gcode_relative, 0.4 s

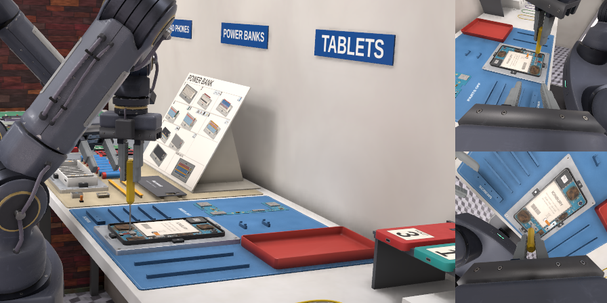R 328 31 983, 1 -1 -100, 82 -57 1, 15. L 316 186 972, 15 -76 -63, -98 -19 0, 40. Base. Camera -86 -1355 1301, 40 90 -18, 92 -40 4

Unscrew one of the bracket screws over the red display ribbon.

T1 G91 G1 X-0.5 Y0.2 Z6.2 A0.3 B0.0 C-39.8 S0.0
